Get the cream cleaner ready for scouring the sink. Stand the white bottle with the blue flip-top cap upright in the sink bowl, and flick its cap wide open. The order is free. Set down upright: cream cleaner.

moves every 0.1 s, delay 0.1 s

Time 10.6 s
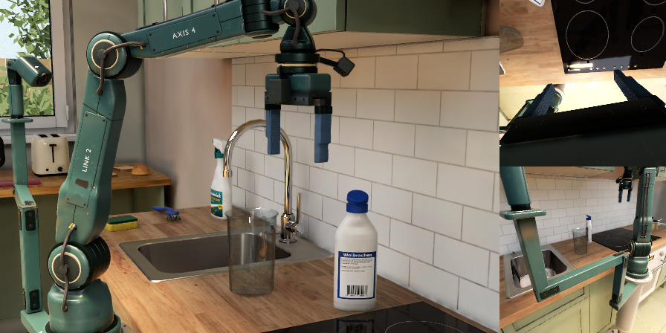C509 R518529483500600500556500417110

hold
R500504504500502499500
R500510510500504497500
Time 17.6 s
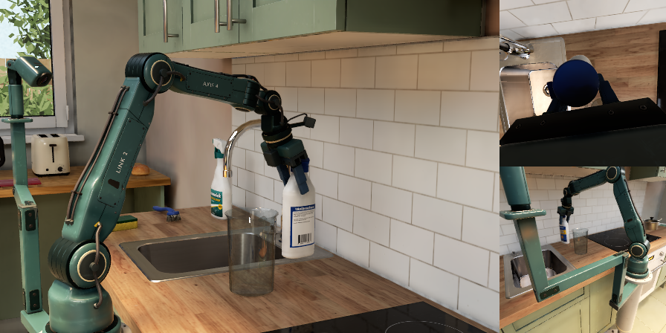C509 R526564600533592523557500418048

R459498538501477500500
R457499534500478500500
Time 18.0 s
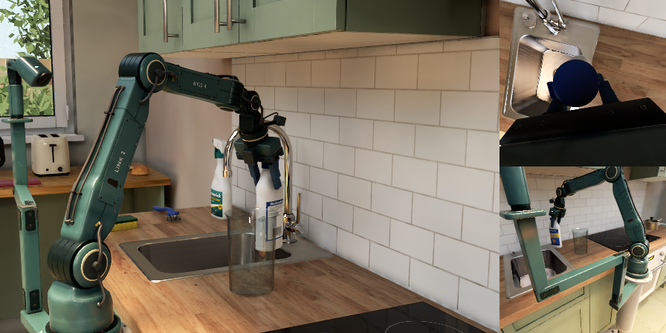C509 R509564615523592532581500441048

R451505524501479500500
R450509521500480500500
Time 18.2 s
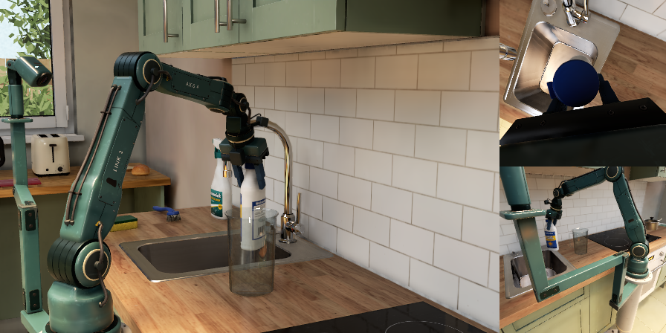C509 R499566621518591536589500455048

R450513517500482500500
R451518513500483500500
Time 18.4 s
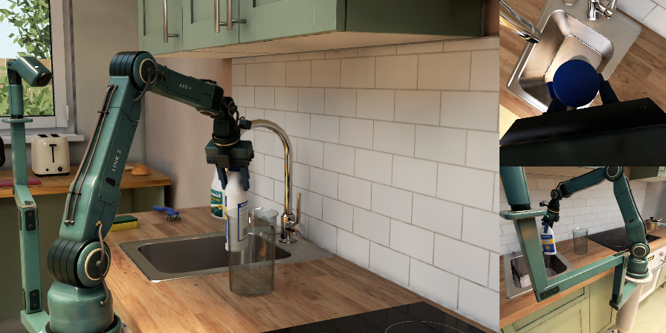C509 R488569626513591538595500468048

R454523509500485500500
R458531505500487500500
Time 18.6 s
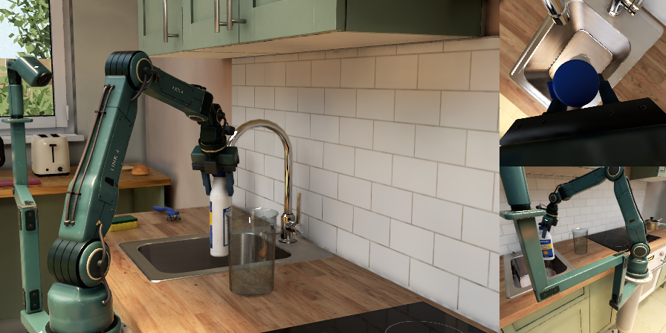C509 R478573628508591540598500479048

R464537501500490500500
R472542498
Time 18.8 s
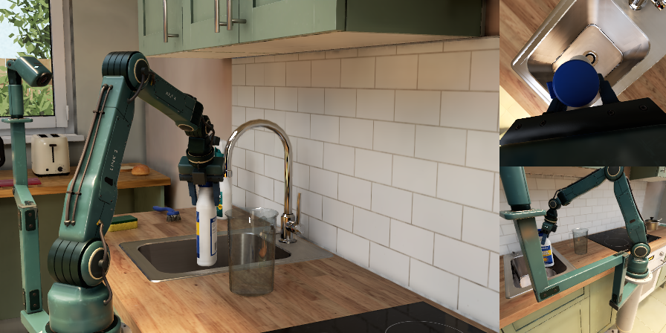C509 R470581629505591540599500488048

R478545497500498501500
R485544496
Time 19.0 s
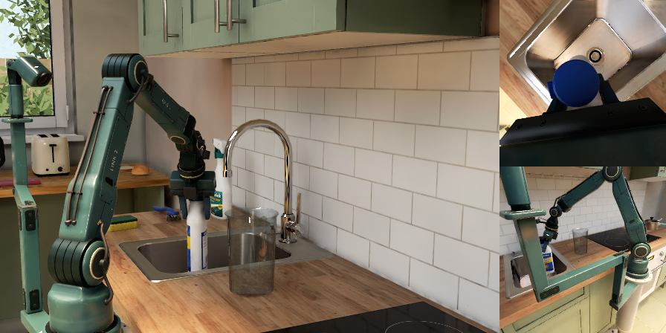C509 R464590629504591541600500491048

R490539497
R495532497
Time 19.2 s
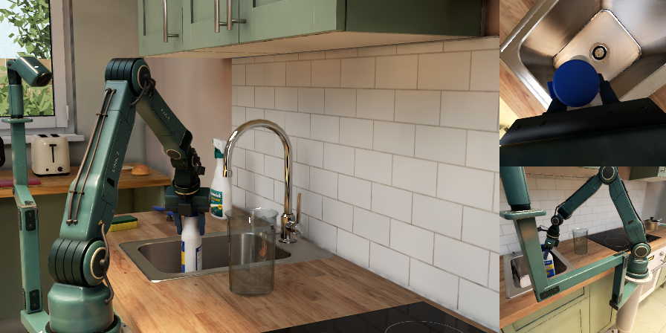C509 R461600628503591541600501492048

R497526498
R498518499
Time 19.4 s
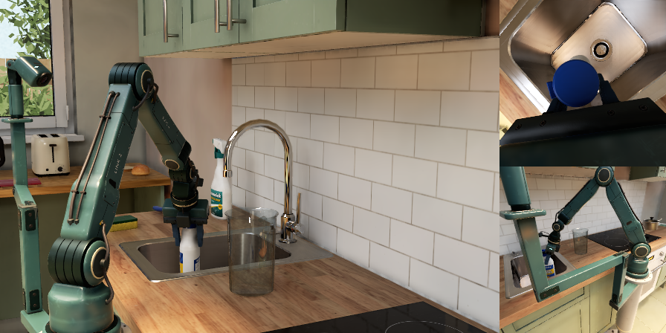C509 R460607628503591541600501491048

R499511499
R500504499
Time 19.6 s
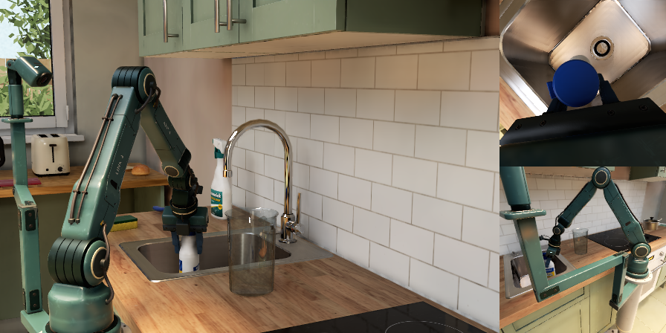C509 R460611628503591540600501491048

hold
hold
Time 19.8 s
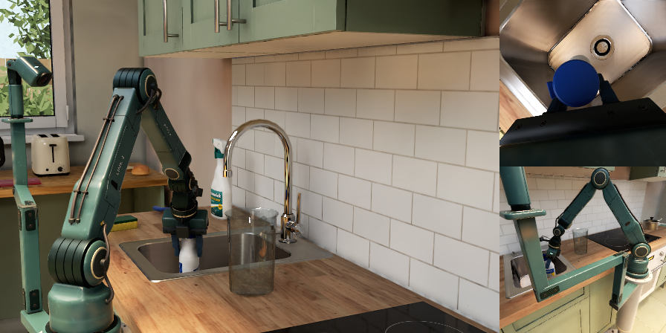C509 R460612628503592540600501491048

R500503500
R500508500
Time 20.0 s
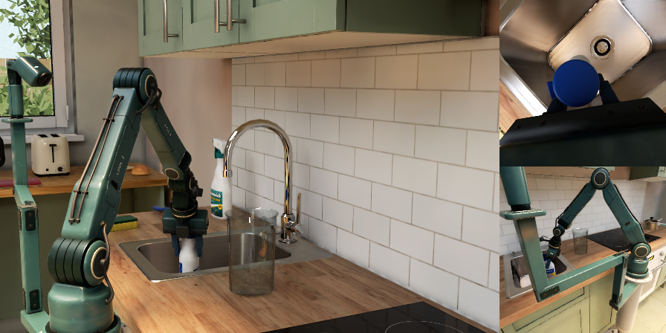C509 R460612628503592540600501491048

R500510499
R500508500
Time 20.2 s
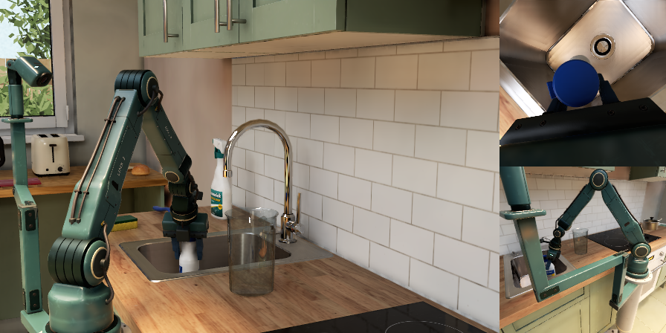C509 R460615628503592540600501491048

R500505500
R499503499
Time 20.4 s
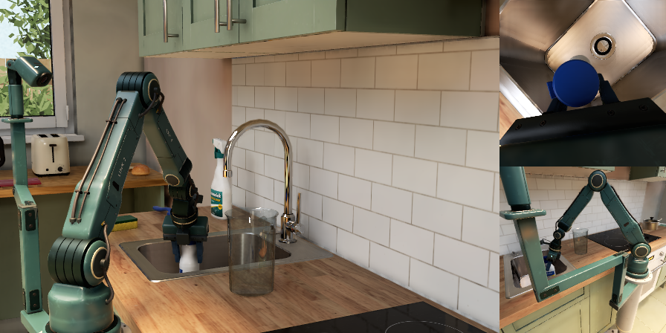C509 R460617628503592540600501491048

R500501500
R500502500501500500540
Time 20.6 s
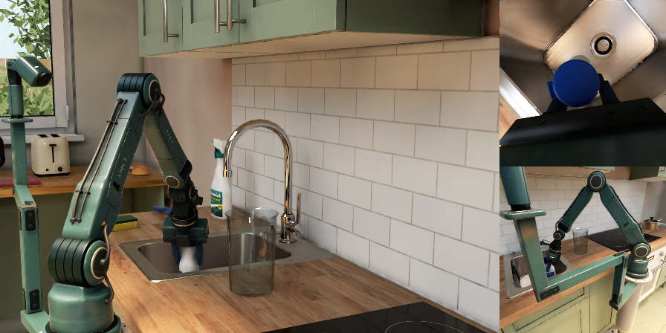C509 R460618628503592540600501491048

R500500500501500500540
R500500499500500500540
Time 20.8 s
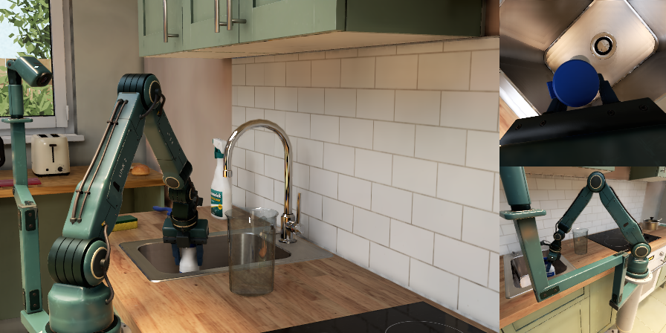C509 R460618628503591541600501491048

R500500500500500500540
R500501499500500500540
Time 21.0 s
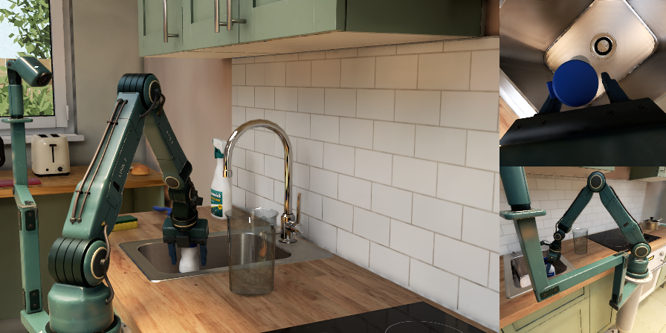C509 R460618628503591541600501492078

R499501499500500500522
hold
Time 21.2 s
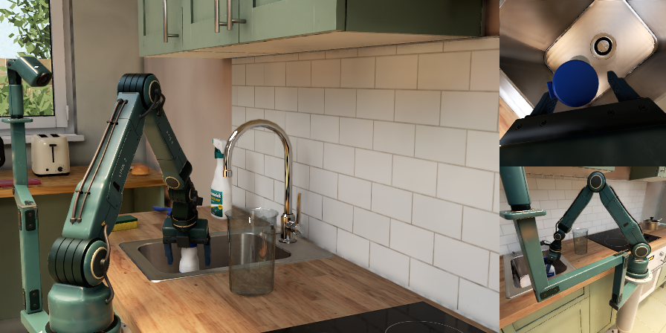C509 R460618628503591541600501492088

hold
hold
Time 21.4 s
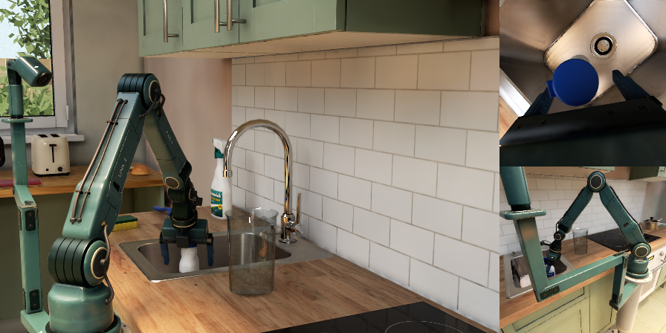C509 R460618628503591541600501491110

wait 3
R502494500499500498500
R504487501498500495500
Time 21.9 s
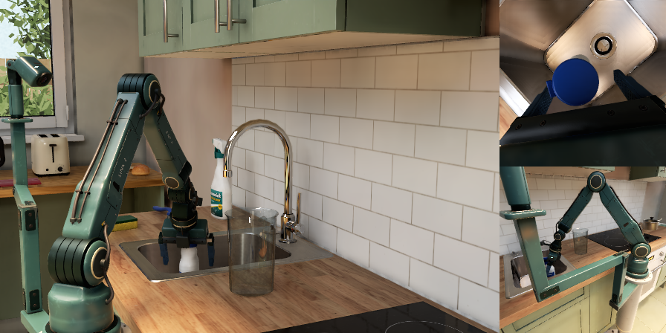C509 R460618628503591541600501491110

R506479501497501492500
R508475500496501490500
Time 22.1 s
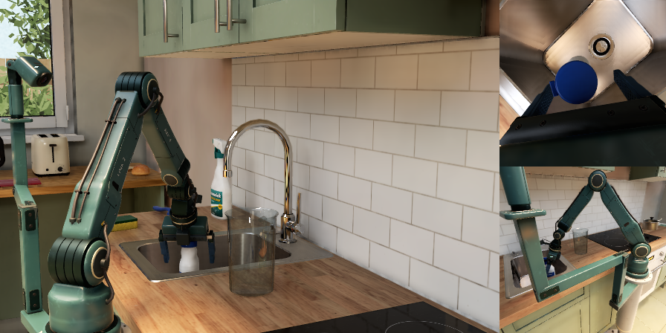C509 R460616628506592540600497492110

R508472501496500489500
R508473501496500489500
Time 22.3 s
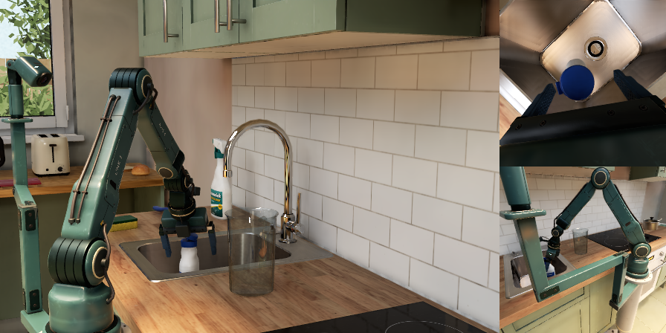C509 R462610628513592537599490491110

R507477501496500491500
R507480500497501493500
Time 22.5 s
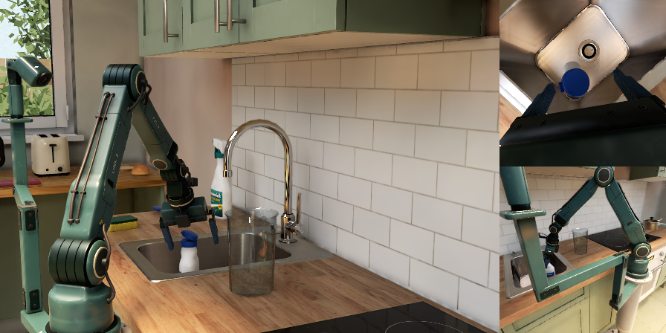C509 R464605628520592535598482492110

R509485500498501495500
R511488499499500498500
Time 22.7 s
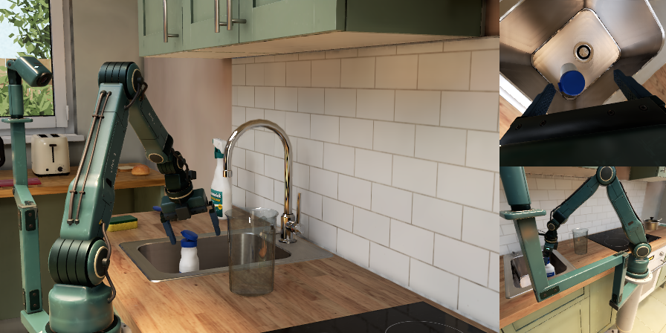C509 R465600628525591532597476492110

R511489499
R510488499
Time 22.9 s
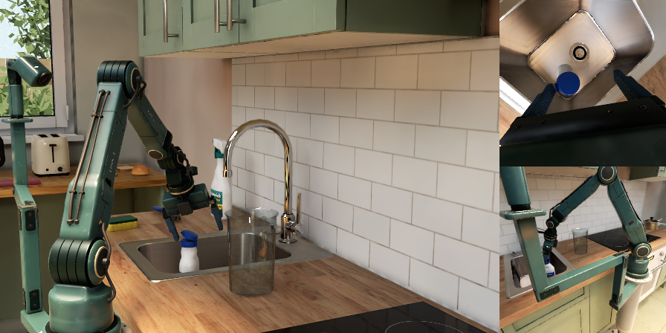C509 R467598628527591531596474492110

R511487499
R513488499
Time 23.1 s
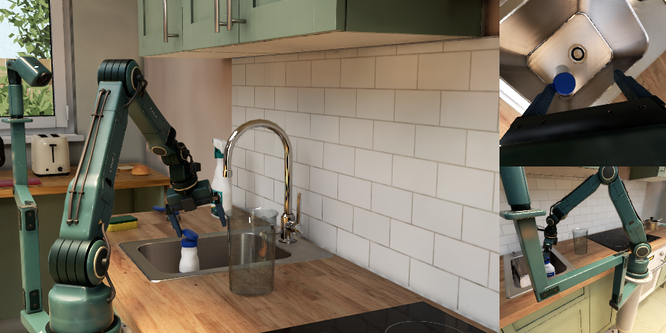C509 R470595628527591532596475492110

R518491499
R522495498
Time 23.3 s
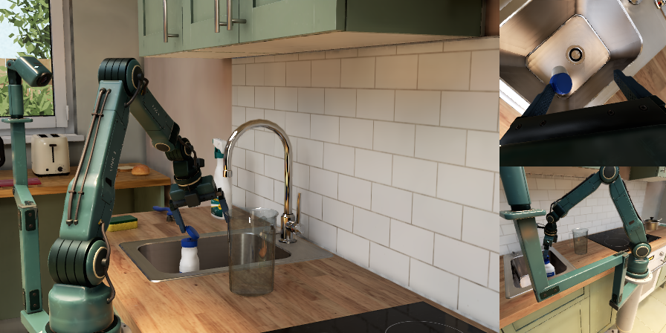C509 R472592628526591532596475492110

R524499498
R523504498
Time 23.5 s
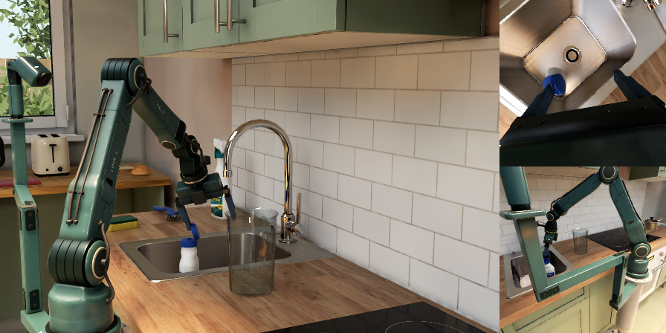C509 R477591627527591532596475492110

R519507498
R514507499
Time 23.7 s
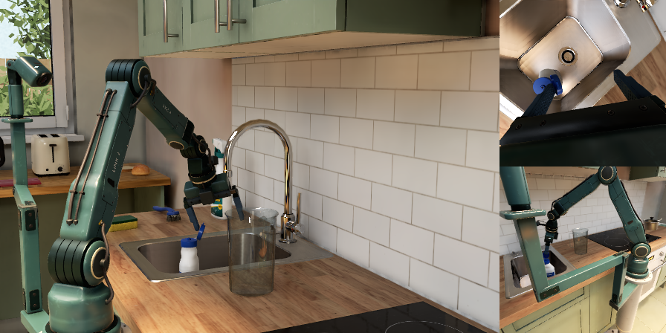C509 R482592627526591532596475492110

R507504500
hold
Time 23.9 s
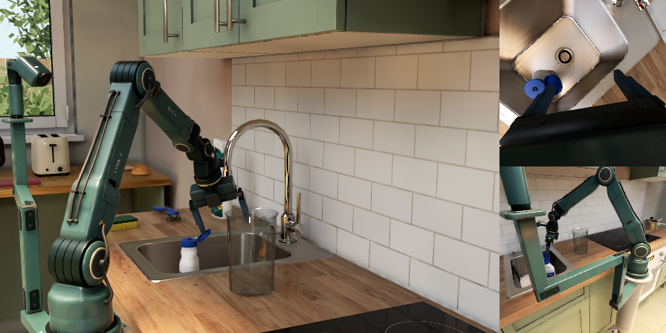C509 R485593627527591532596475492110

hold
R498493496
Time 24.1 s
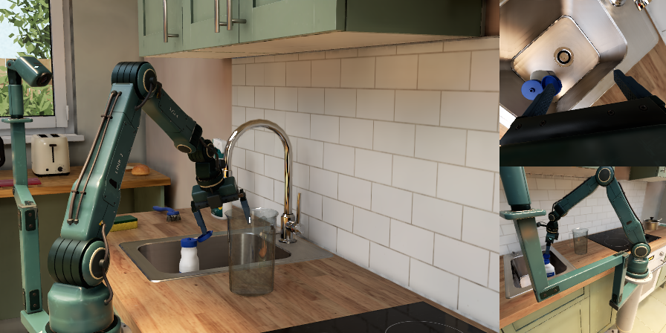C509 R485594627527591532596475492110

R495484492
R491473488
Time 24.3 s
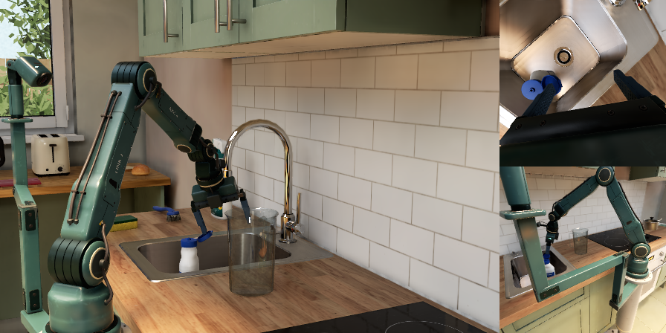C509 R485593626527591532596475492110

R489467485
R489467485
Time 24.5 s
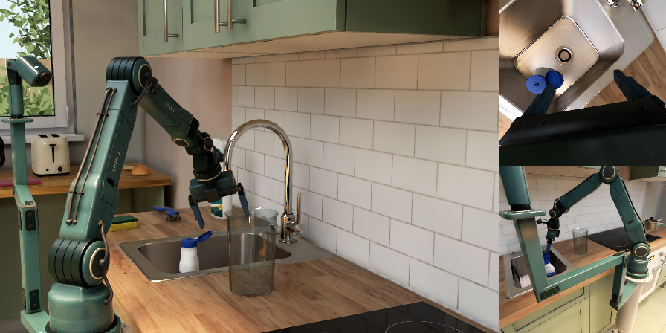C509 R483588624527591532596475492110

R490472487
R493479490
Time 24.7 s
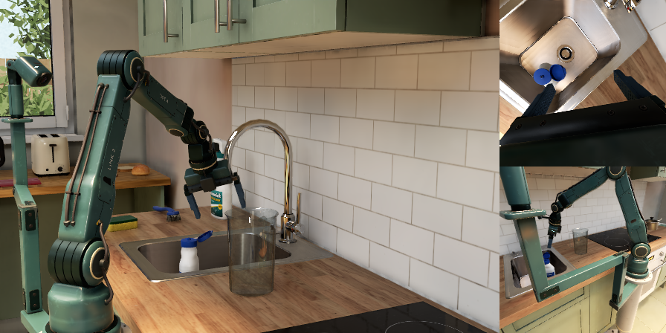C509 R481580621527591532596475492110

R495485493
R498493497
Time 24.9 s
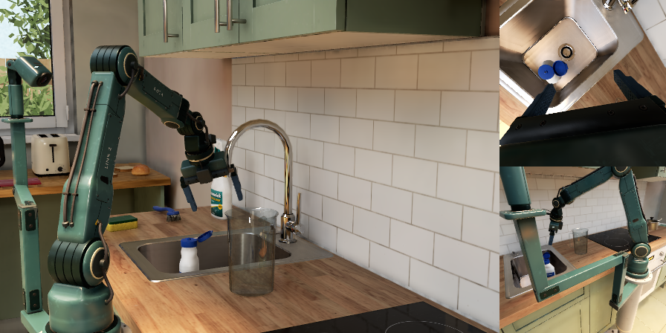C509 R479576618527591532596475492110

R499498499
R500500500
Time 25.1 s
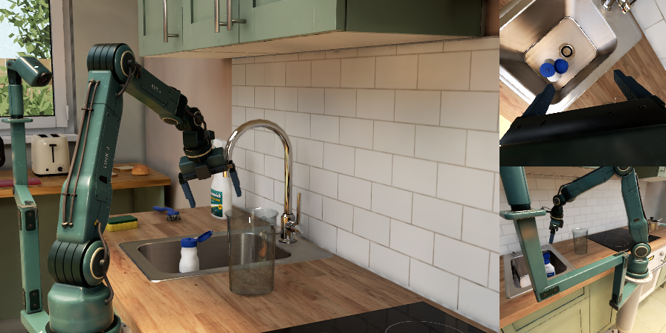C509 R479574617527591532596475492110

hold
hold
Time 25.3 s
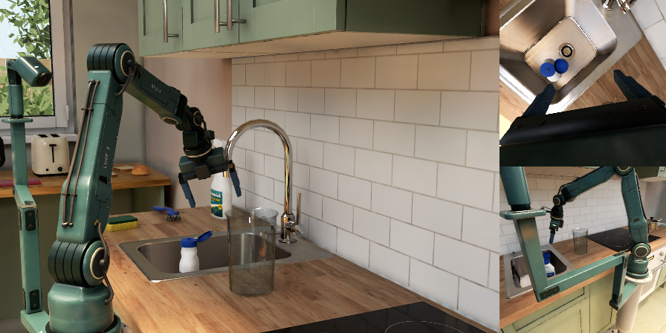C509 R479574617527591532596475492110

hold
hold
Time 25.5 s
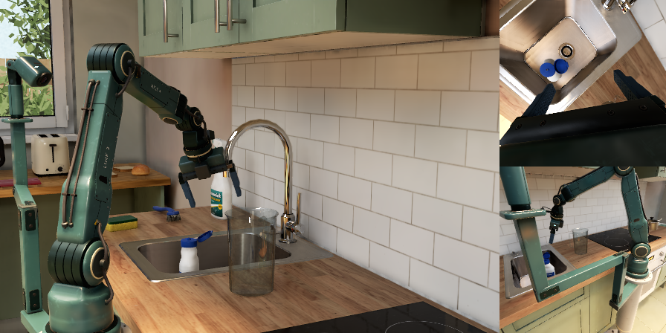C509 R479574617527591532596475492110

hold
hold
